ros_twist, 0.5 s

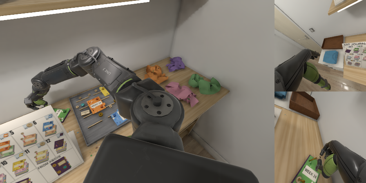R 659 -333 80, 0 0 -100, 96 27 0, 4, tips 18 32 106, 18 60 108, 7 43 68, -10 41 60, -22 41 54. L 498 222 524, 0 0 -100, -100 0 0, 96, tips 15 12 123, 21 -106 124, 4 -106 125, -13 -107 122, -28 -104 102. Base. Head -75 45. Camera 45 -79 623, 18 -69 -70, -97 -26 0

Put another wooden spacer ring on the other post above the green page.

right_twist: {linear: {x: -0.007, y: 0.011, z: -0.011}, angular: {x: 0.00, y: 0.02, z: 0.00}}
right_gripper: {position: 0.001}
right_thumb: {thumb_x: 0.000, thumb_y: 0.002, thumb_z: -0.002}
right_index: {index_x: -0.001, index_y: 0.002, index_z: 0.001}
right_middle: {middle_x: 0.000, middle_y: 0.001, middle_z: -0.002}
right_ring: {ring_x: 0.000, ring_y: 0.000, ring_z: 0.000}
right_little: {little_x: 0.000, little_y: 0.000, little_z: 0.000}
left_twist: {linear: {x: 0.000, y: 0.000, z: 0.000}, angular: {x: 0.00, y: 0.00, z: 0.00}}
left_gripper: {position: 0.096}
left_thumb: {thumb_x: 0.000, thumb_y: 0.000, thumb_z: 0.000}
left_index: {index_x: 0.000, index_y: 0.000, index_z: 0.000}
left_middle: {middle_x: 0.000, middle_y: 0.000, middle_z: 0.000}
left_ring: {ring_x: 0.000, ring_y: 0.000, ring_z: 0.000}
left_little: {little_x: 0.000, little_y: 0.000, little_z: 0.000}
cmd_vel: {linear: {x: 0.000, y: 0.000}, angular: {z: 0.000}}
head: {pan: 0.00, tilt: 0.00}
